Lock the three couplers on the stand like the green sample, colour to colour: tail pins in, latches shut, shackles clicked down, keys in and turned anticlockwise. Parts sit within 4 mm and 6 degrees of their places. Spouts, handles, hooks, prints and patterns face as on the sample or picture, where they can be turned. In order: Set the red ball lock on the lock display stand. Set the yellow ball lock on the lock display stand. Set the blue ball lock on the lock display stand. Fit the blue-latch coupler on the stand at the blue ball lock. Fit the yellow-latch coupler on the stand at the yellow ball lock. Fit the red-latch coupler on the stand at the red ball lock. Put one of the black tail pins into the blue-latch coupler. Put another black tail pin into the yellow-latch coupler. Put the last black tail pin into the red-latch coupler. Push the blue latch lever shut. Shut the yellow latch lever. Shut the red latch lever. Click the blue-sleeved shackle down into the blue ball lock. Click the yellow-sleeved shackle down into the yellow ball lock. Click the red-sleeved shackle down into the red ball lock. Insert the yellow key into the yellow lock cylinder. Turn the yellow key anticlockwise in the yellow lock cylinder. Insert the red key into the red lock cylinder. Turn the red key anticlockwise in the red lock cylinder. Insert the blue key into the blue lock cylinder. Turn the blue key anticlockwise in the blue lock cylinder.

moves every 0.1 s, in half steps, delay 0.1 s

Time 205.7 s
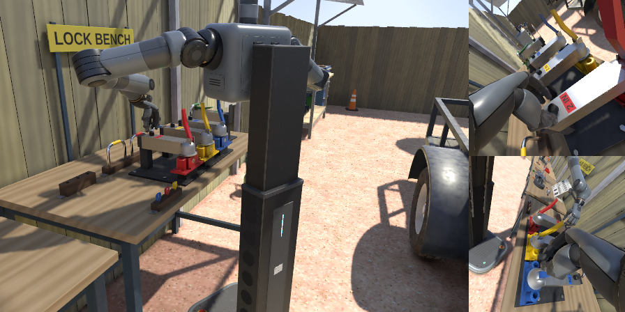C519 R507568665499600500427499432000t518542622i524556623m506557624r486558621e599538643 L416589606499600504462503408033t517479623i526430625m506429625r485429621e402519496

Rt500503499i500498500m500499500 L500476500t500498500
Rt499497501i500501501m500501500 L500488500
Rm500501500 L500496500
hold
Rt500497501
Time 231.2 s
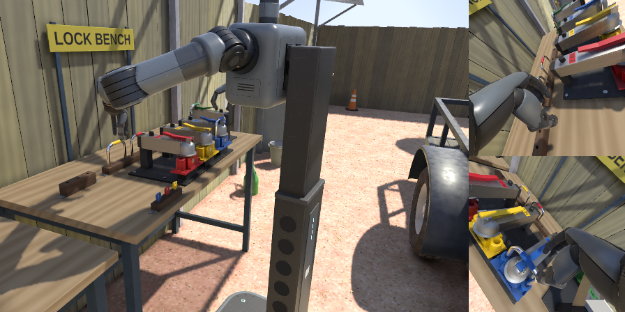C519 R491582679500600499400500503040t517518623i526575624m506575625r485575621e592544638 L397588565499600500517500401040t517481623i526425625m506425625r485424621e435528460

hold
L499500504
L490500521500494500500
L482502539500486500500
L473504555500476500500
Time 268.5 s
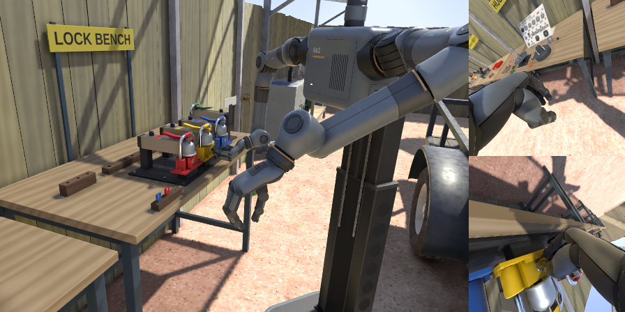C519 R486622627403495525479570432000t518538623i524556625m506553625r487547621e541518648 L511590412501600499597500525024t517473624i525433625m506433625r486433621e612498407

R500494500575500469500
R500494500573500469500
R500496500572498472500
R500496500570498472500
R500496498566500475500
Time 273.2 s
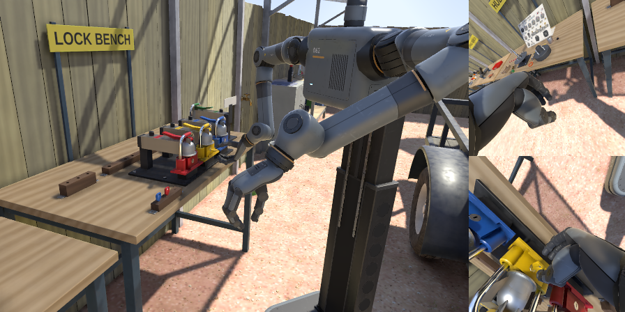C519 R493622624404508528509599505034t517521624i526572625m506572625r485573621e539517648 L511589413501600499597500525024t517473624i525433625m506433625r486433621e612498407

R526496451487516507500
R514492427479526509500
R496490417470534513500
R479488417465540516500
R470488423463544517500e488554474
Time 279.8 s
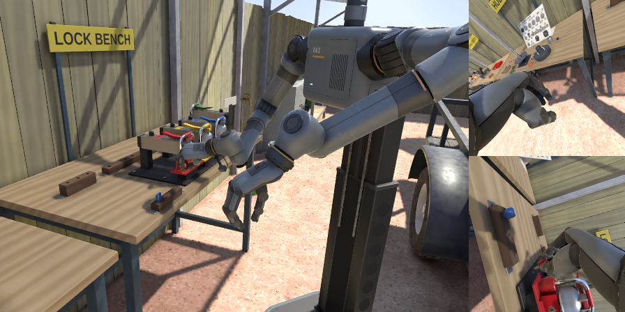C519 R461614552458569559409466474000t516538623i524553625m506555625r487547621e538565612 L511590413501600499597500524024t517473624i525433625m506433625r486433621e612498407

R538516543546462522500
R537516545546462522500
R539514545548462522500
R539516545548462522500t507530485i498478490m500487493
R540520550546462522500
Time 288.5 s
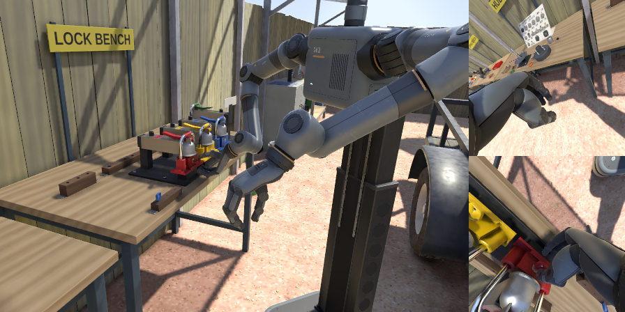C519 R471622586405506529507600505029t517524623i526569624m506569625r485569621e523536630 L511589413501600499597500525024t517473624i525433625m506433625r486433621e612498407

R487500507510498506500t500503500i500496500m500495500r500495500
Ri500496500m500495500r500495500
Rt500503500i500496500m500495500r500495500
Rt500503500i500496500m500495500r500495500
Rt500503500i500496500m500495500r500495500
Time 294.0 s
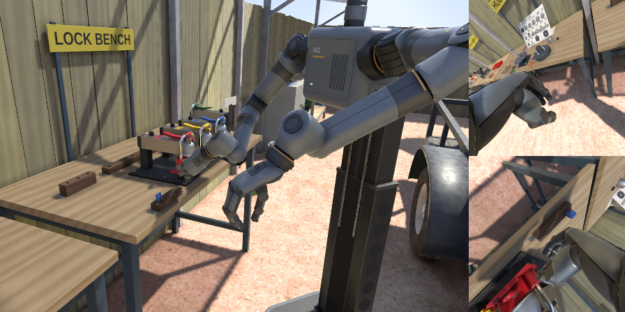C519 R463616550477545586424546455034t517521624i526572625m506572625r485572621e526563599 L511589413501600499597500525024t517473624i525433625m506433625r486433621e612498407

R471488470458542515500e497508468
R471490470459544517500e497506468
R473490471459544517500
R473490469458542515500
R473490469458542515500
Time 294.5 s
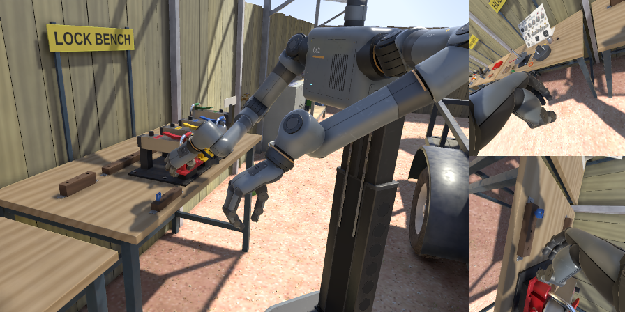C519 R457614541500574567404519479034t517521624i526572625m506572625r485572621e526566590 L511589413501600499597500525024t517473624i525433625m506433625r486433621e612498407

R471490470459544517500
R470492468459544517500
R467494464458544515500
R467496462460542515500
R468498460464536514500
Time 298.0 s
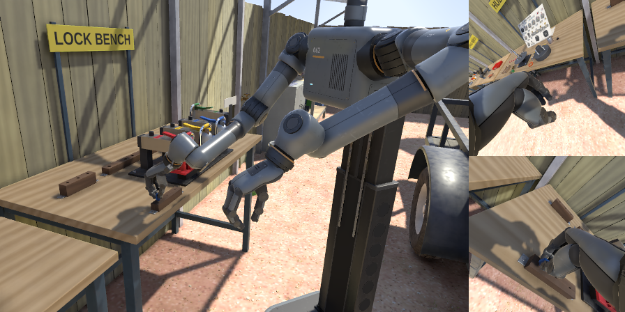C519 R440628519504599510408500538000t516540623i524556624m506556626r487550621e523563569 L511590413501600499597500525024t517473624i525433625m506433625r486433621e612498407

R511438514504498501500
R523430530507494503500
R543440554512490506500
R562458576518486508500e538524594
R574478590523482511500e546520606
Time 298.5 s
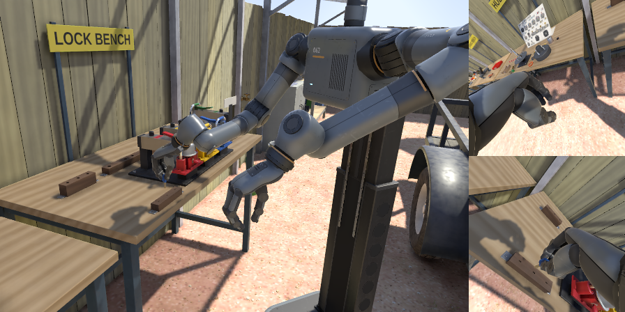C519 R449612530499598519405493531000t516540623i524556624m506556626r487550621e529568585 L511590412501600499597500525024t517473624i525433625m506433625r486433621e612498407

R576490594527480512500e553510609
R578500593532478513500e553500609
R577508589532474513500e551488607
R575512588534472515500e550476604
R575512588536472516500e547464598
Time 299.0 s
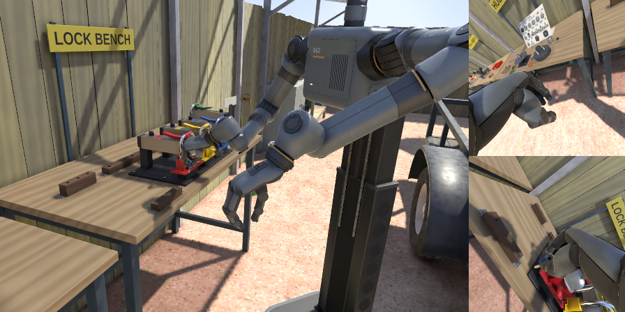C519 R471611558476586545404473501000t516540623i524556624m506556626r487550621e544566614 L511589413501600499597500525024t517473624i525433625m506433625r486433621e612498407

R573514586536472516500e539454592
R570514585536472516500e533446585
R570514585538470516500e530440577
R568514583538470516500e525438566
R566514586537470518500t506530485i499483493e519438557
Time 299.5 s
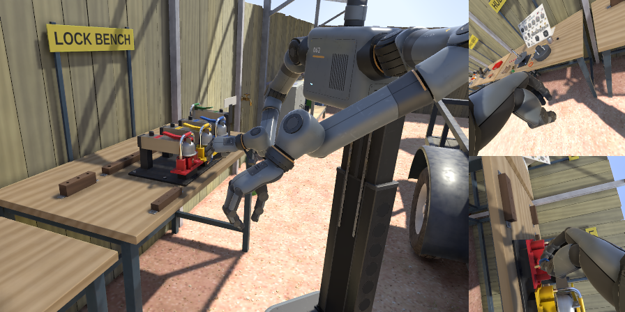C519 R487613579452564560413465467000t516540623i524556624m506556626r487550621e553551636 L511589413501600499597500524024t517473624i525433625m506433625r486433621e612497407

R567516589539470518500e515440550
R563516590539472518500e513446540
R560516593537472518500e511452530
R556516596536470516500
R553516601536472516500
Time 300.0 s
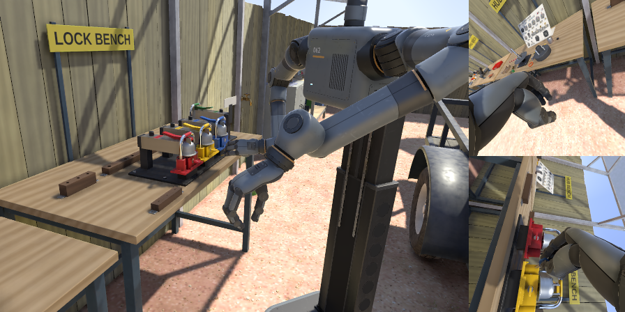C519 R505616607423528558436472429000t516540623i524557624m506556626r487550621e556537647 L511589413501600499597500525024t517473624i525433625m506433625r486433621e612498407

R548516604535472517500
R544516607535474517500
R538518613532476515500
R530518616530476516500
R522518618527478512500
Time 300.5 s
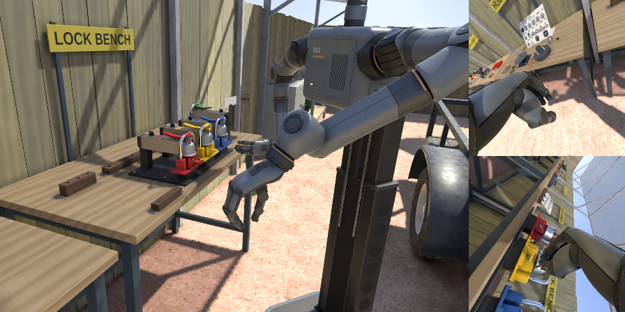C519 R515619633409502542458487410000t516540623i524557624m506556626r487550621e560533649 L511589413501600499597500525024t517473624i525433625m506433625r486433621e612498407

R511516614523484511500
R499514607518488508500t506530485i499482492m500485492
R490512592514490507500
R481508570509494504500
R473506553507498503500
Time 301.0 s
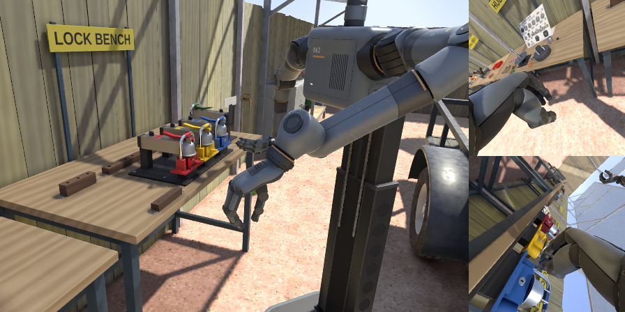C519 R514622660405489529471500404000t517540623i524556624m506556625r487550621e563541645 L511589413501600499597500525024t517473624i525433625m506433625r486433621e612498407

R471504535504500501500
R476502520
R488500509
hold
hold
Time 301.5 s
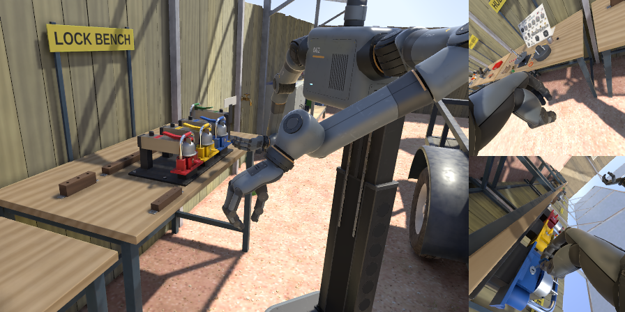C519 R510623664405489529471501404000t517540623i524556624m506556625r487550621e562544644 L511589413501600499597500525024t517473624i525433625m506433625r486433621e612498407

hold
hold
R496500501506504501500
R492500502511506502500
R487498505507504503500
R483498506
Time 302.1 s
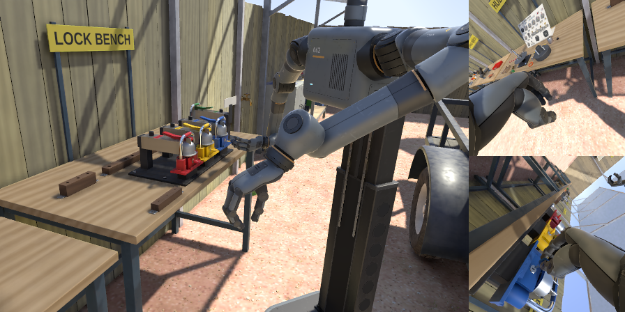C519 R508622665406486531468505405000t517540623i524556624m506556625r487550621e562543644 L511589413501600499597500525024t517473624i525433625m506433625r486433621e612498407

R485500505
R489500505
R493500504
hold
hold
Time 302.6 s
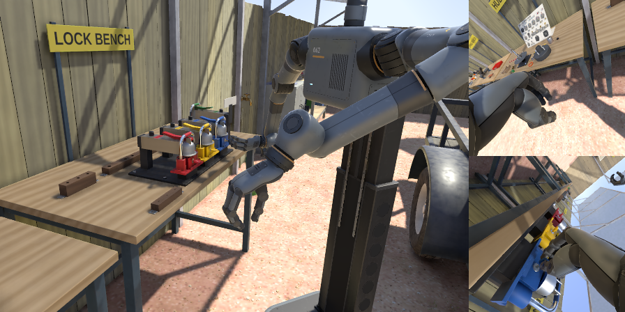C519 R506622666406486531468505405000t517540623i524556624m506556625r487550621e561544643 L511589413501600499597500525024t517473624i525433625m506433625r486433621e612498407

R487500505
R474500510
R466498514
R466498514
R477500509
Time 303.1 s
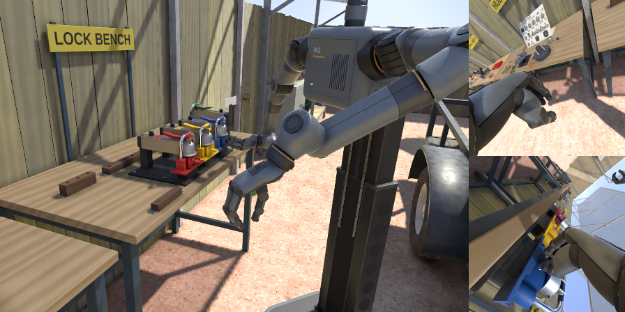C519 R502622668406486531468505405000t517540623i524557624m506556625r487550621e559546642 L511589412500600499597500524024t517473624i525433625m506433625r486433621e612498407

Rt505531484m500487494
R477498509 L495500503
L495500503
hold
R479498509504500499500
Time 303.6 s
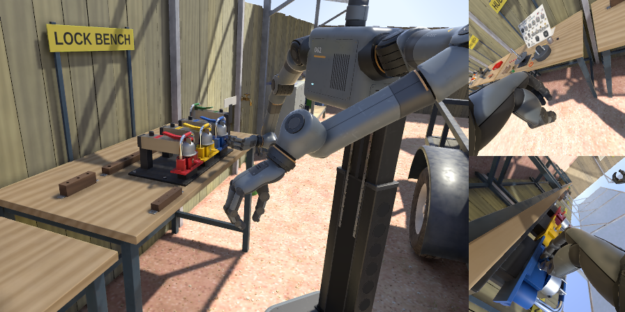C519 R502622668406486531468505405000t516540623i524557624m506556625r487550621e559546642 L511589412500600499597500524024t517473624i525433625m506433625r486433621e612497407

R489498505521502493500
R498498502538502485500
R500498502551500480500
R503498503558500477500 L496500501
R500496502566500473500
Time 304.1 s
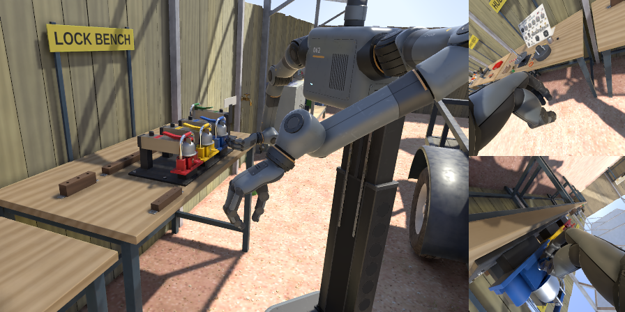C519 R502622668404489527471541414000t516540623i524557624m506556626r487550621e555531649 L511589413501600499597500525024t517473624i525433625m506433625r486433621e612497407

R500496502570500472500
R500496502573500471500 L498502500
R500496502573500471500 L497500503
R500494502573500469500
R502494500573502469500
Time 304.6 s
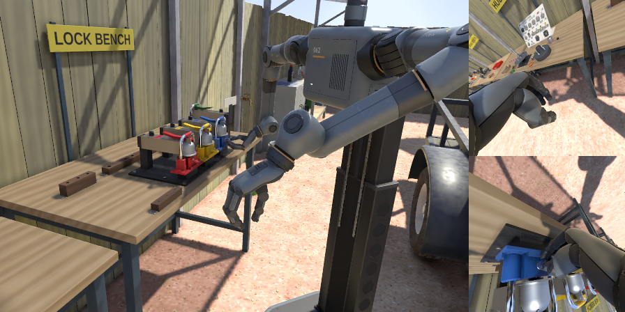C519 R502622668403498524489591461000t516540623i524557625m506556626r487550621e548512652 L511589413501600499597500525024t517473624i525433625m506433625r486433621e612498407

R502496500573500471500e478466495
R500496500570500474500
R502496498566500475500
R502496498562500476500
R502498498554500478500
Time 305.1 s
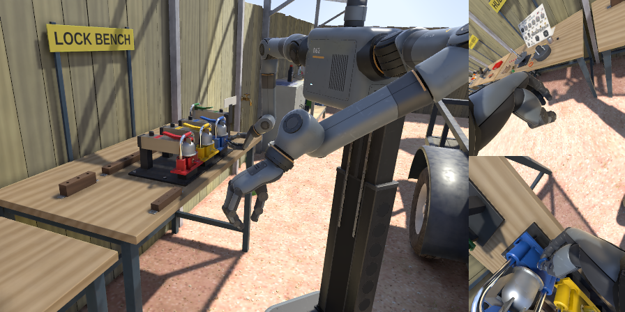C519 R502621668404508526514596523000t516540623i524557625m506556626r487550621e545507651 L510589413501600499597500525024t517473624i525433625m506433625r486433621e612498407

R500498498547500481500 L502500498
R502500498528500490500
L502500500
hold
R502500500
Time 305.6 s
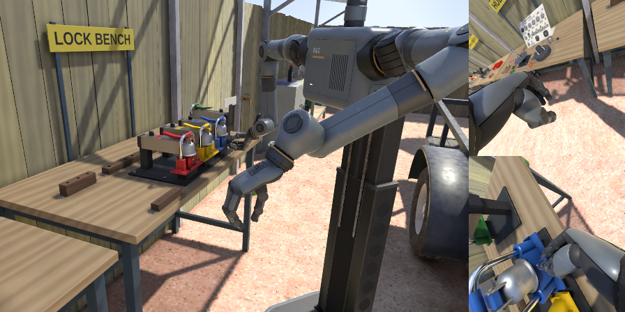C519 R502621668405511529523587543000t517540623i524557625m506555626r487550621e545509651 L510589413501600499597500525024t517473624i525433625m506433625r486433621e612498407

R502500500497500503500
R500502498478500511500
R500504498459500517500
R500504498451498519500
R500504500453498519500t504531485
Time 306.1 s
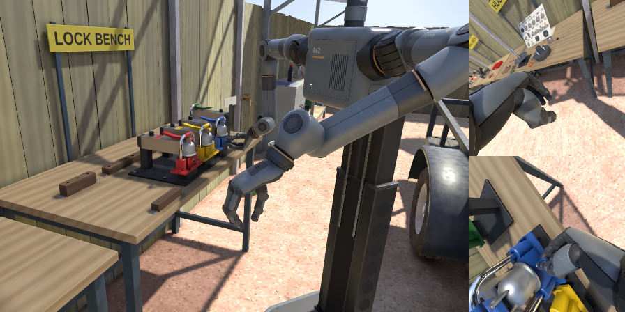C519 R502621668404507526512597520000t517540623i524557625m506556626r487550621e545508651 L511589413501600499597500524024t517473624i525433625m506433625r486433621e612498407

R502502502470500511500
R502500500
hold
hold
Rt503524489i499486494m500490495
R502500500t501508497i500495498m500496498
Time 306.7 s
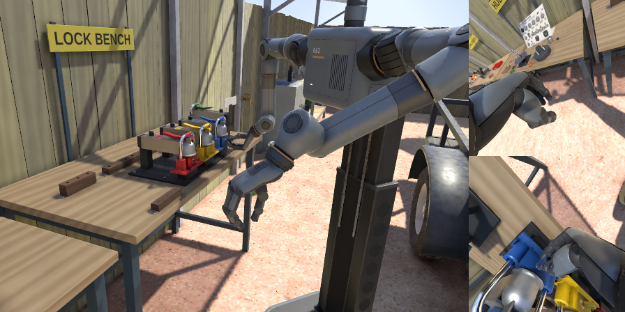C519 R502621668403505526507600506000t516540623i524557625m506556626r487550621e546507651 L511589413501600499597500525024t517473624i525433625m506433625r486433621e612498407

Rt500499500i500501500m500501500r500501500
Rt500499500i500501500m500501500r500502500
R502500498t500499500i500502500m500502500r500503500
Rt500499500i500502500m500502500r500503500
Rt500495499i501505500m500506499r499507500
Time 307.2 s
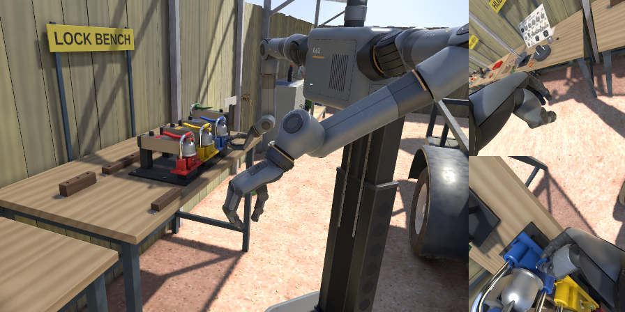C519 R502621667403505525507600506005t516537624i525559625m506558626r487552621e546507651 L511589413501600499597500525024t517473624i525433625m506433625r486433621e612498407

R502500500t500488499i501511500m500510499r499512500
R510500498t500483499i501514500m500512499r499516500
R519500494t500488500i501510500m500510499
R523500491i500504500r499510500
R521498491m500502500
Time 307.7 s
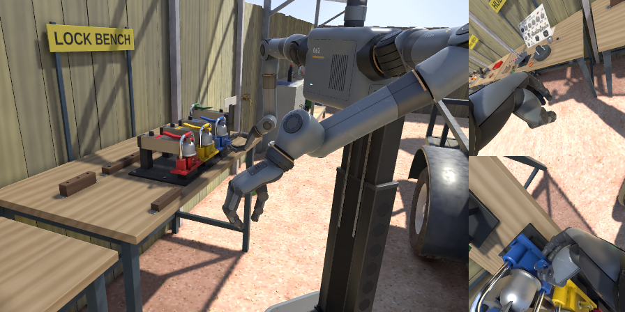C519 R506622666403505525507600507035t516521623i526573625m506572625r485569621e546507651 L511589413501600499597500525024t517473624i525433625m506433625r486433621e612498407

R513498495
hold
hold
R500502500
hold
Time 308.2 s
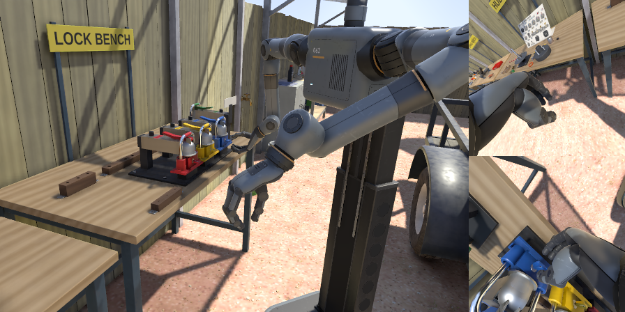C519 R507621665403505525507600507035t516521623i526572625m506572625r485573621e547507651 L510589413501600499597500525024t517473624i525433625m506433625r486433621e612498407

hold
R517496494t501497501i500503500m500503500r500503500 L500474500t500502500i500498500m500498500r500498500
R536494486t501492501i501508500m500509500r499509500 L500448500t500508500i501493500m500492500r499492500
R549486481t500488501i501512500m500512500r499512500 L500434500t500513500i501488500m500487500r499488500
R557478479t500490500 L502434502t500516500i501485500m500484500r499484500
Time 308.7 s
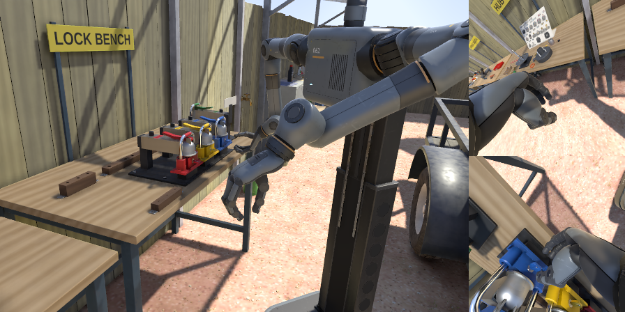C519 R514620663403505525507600506049t517514624i526579625m506580625r484580621e548507652 L510580413500600499597500525037t517480624i526426625m506426625r485426621e615493407

R553474480 L502448500
R541474483 L500466500
R532480487m500501500 L498484500
R521486491 L498494498
R509494496
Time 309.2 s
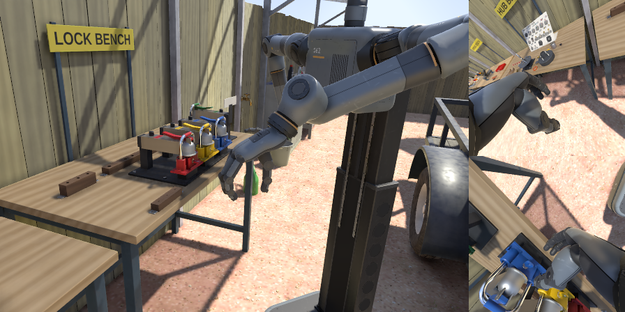C519 R524614658403506525507600506060t517508624i527584625m506585625r484585621e548503652 L510572413501600499597500525059t517491624i527416625m506415625r484415621e617490408

hold
hold
R500500500
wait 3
L502500498
hold
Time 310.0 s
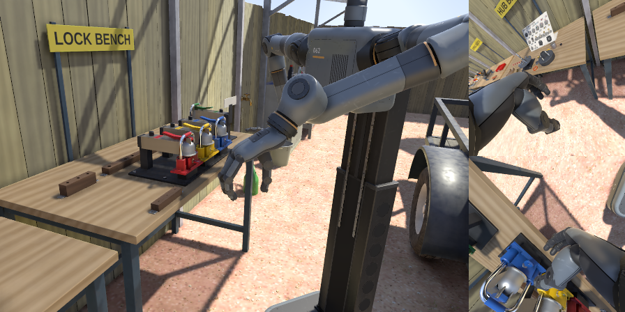C519 R525614658403505525507600507060t517508624i527584625m506585625r484585621e548503652 L510572413501600499597500525059t517491624i527416625m506415625r484415621e617490408

hold
hold
hold
hold
hold
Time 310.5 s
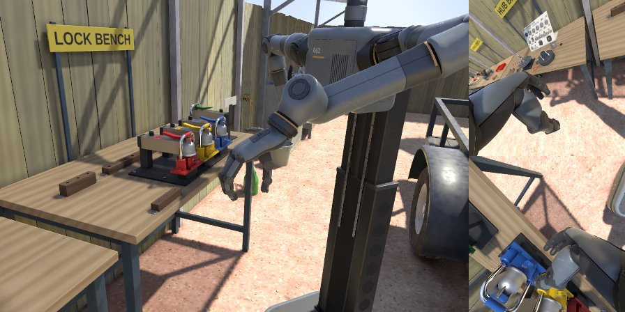C519 R525614658403505525507600506060t517508624i527584625m506585625r484585621e548503652 L511572412501600499597500525059t517491624i527416625m506415625r484415621e618490408

L500500500
hold
hold
hold
hold
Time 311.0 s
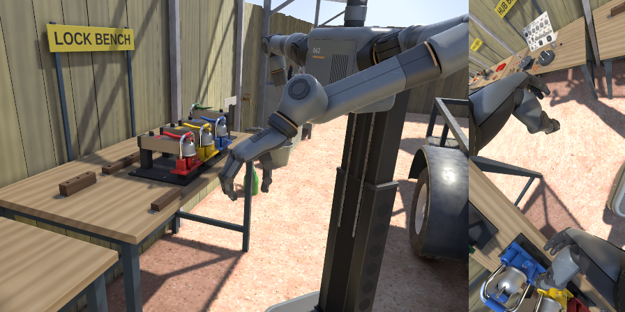C519 R525614658403505525507600506060t517508624i527584625m506585625r484585621e548503652 L511572412501600499597500525059t517491624i527416625m506415625r484415621e618490408

done
